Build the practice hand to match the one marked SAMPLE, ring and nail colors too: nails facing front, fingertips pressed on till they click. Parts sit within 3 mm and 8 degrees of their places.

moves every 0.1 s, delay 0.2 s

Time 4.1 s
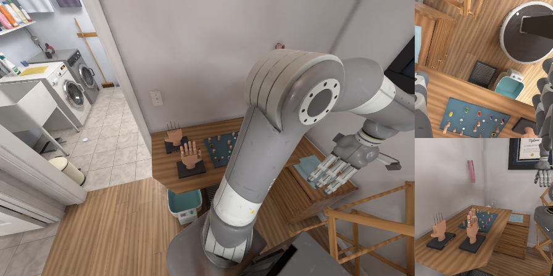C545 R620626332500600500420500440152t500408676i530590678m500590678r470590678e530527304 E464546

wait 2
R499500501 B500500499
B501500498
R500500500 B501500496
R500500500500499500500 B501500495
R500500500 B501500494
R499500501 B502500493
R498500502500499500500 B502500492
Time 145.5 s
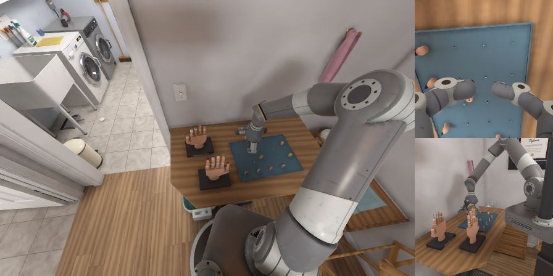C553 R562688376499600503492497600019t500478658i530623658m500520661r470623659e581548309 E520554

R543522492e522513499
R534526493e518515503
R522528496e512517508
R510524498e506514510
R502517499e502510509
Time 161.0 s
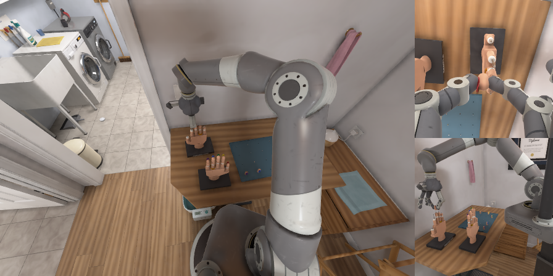C553 R476646385500600504479496598011t500481674i530594677m500515676r470598676e545545315 E520554

R495546502e498520517
R500541500e501517514
R501531500e501511510
R501520500
R501511499
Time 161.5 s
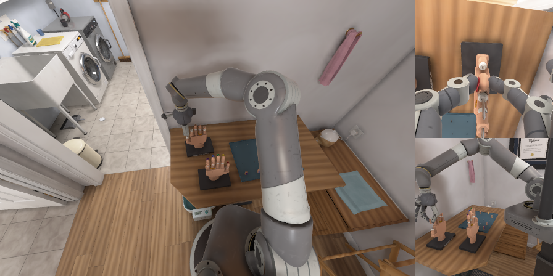C553 R469667387499600504478496597011t500481674i530594677m500515676r470597676e537557324 E520554

hold
R501499500500500500500
R501499500
hold
R500503500
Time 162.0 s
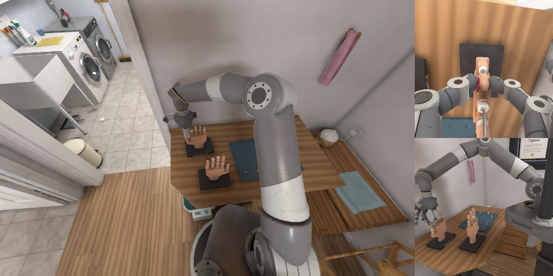C553 R469671387499600504478496597011t500481674i530594677m500515676r470597676e537559326 E520554

R500507501
R500509501
R500508500
R500507500
R500508500
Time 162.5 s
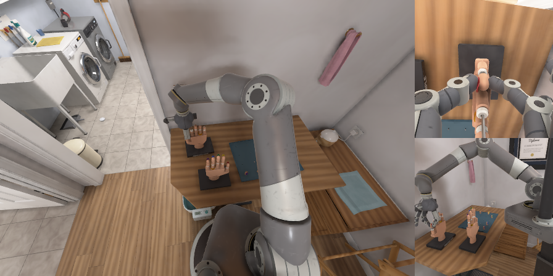C553 R469674387499600504478496597011t500481674i530594677m500515676r470597676e537560327 E520554

R500509500
R500509500
R500509500
hold
R501501500
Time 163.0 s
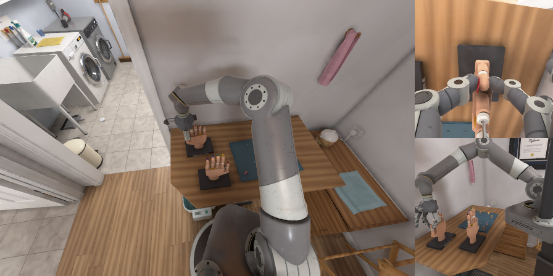C553 R468676388499600504478496597011t500481674i530594677m500515676r470597676e536561328 E520554

R501498500
R500497500
hold
hold
R500500500
R500502500t500518492m500470485
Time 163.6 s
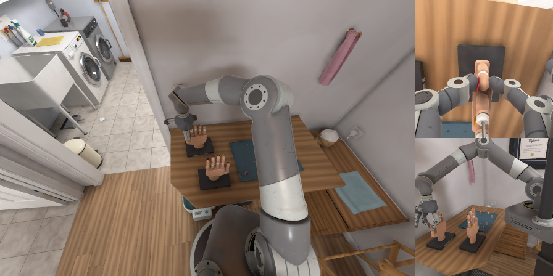C553 R469676387499600504478496597011t500481674i530594677m500515676r470597676e536561328 E520554

R500501500t500506498m500489496
R500498500t500499500m500501500
R501495500t500498500m500502500
R501491500t500497500m500503500
R500480500
R500469500m500502500
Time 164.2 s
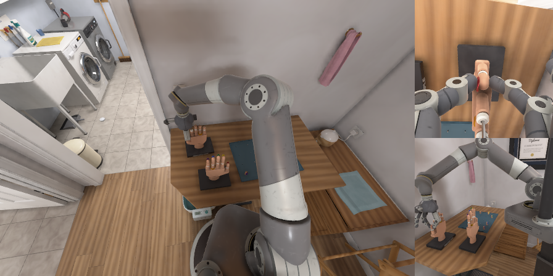C553 R469676387499600504478496597016t500478675i530594677m500517677r470597676e536561327 E520554

R500459500t500499500i500506497m500503500r500505497
R503453499i500517491m500504501r500515491e506484487
R511453500t500498501i500519489m500504501r500520487
R523460502499501500500t500498501i500516490m500503501r500516489
R537480502499502500500t500498501i500513490r500513490
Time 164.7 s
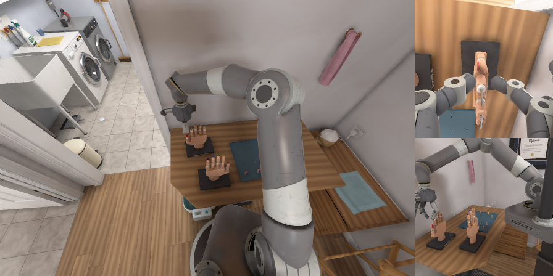C553 R469657387499600505478495597021t500476675i530601673m500521677r470603673e539553322 E520554

R547501502499503500500i500510491
R551512503499503500500i500507494m500501500r500505496
R551515504500503499500t500499500i500505496r500503498
R550517503500503499500e525498495
R550517502500503500500
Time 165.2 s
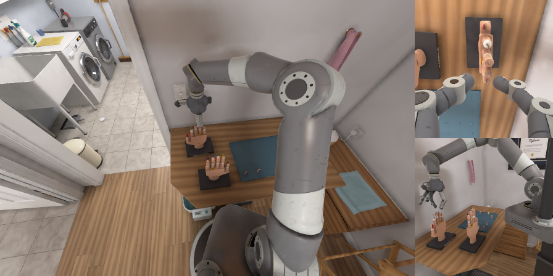C553 R490649389499600504482495598026t500474676i530622659m500524678r470623658e550545315 E520554

R550517503500503500500r500501499
R550516503500504500500
R549517502499504500500
R549517502500503500500
R550517503500504499500
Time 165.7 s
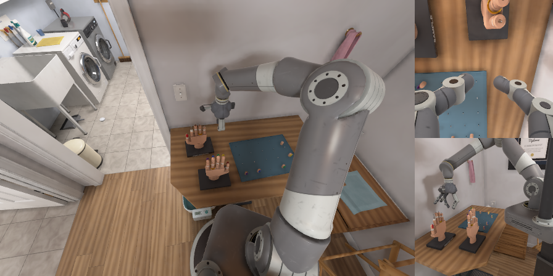C553 R518658391499600505488495599027t500474676i530625657m500524678r470623658e563544312 E520554

R550516503500504499500e523506499
R549516503500504500500
R550517503500504500500
R550517503500504500500
R549517503500504500500
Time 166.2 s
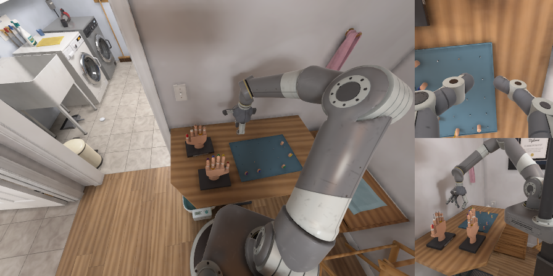C553 R546668393500600504495496600027t500474676i530625657m500524678r470623658e576547311 E520554

R550517503500503500500
R550516503501503499500
R550516503501504499500
R549517502500504500500e523517500
R549517503500503500500e524518500
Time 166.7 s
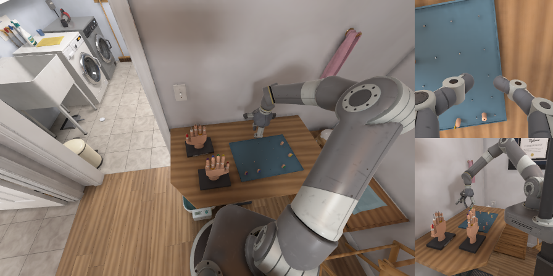C553 R574677395500600504502496600027t500474676i530625657m500524678r470623658e587553311 E520554

R550517502500503500500e521518500
R550516502500503499500e520519501
R549517503501503499500
R548518504501503500500
R546520503500503500500
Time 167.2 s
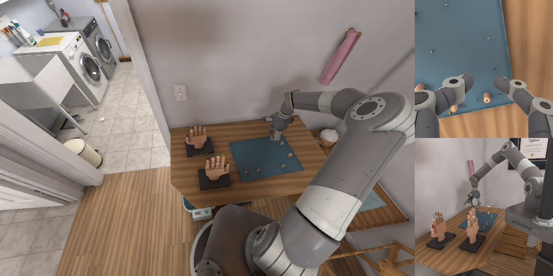C553 R602687397500600503508497600027t500474676i530625657m500524678r470623658e599563312 E520554

R538523502
R528525501501501499500
R516523501501501499500
R506517501
R501509501
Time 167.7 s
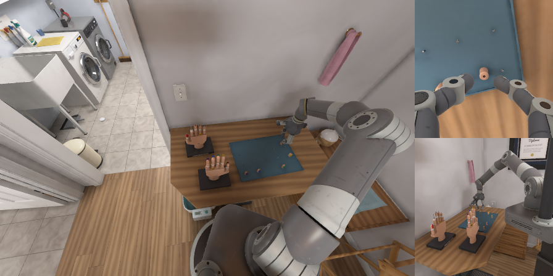C553 R624699398500600504513496599027t500474676i530625657m500524678r470623658e608577314 E520554

hold
hold
hold
R500507499
R500514499t500502500m500498500r500501499
